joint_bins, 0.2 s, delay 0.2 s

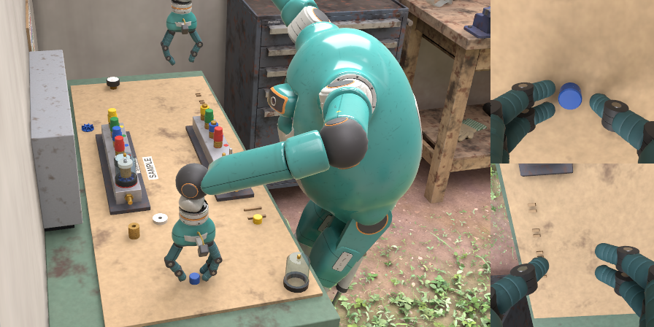R joints 136 88 -111 113 115 -82 35, 420 -299 201, 0 0 -100, 99 17 0, 43, tips 0 -31 145, 12 29 147, -12 29 147. L joints 91 102 -95 101 -78 67 27, 407 492 33, 0 0 -100, 98 18 0, 32, tips 0 25 145, 12 -24 146, -12 -24 146. Torso joints 457. Base. Camera 444 1580 973, -11 -85 -52, -99 10 5

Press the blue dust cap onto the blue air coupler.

128 128 128 128 128 128 128 87 128 128 128 128 128 128 128 128 128 128 128 128 128 128 128 128 55 128 126 128 128 131 128 128 130 128 128 128 128 128
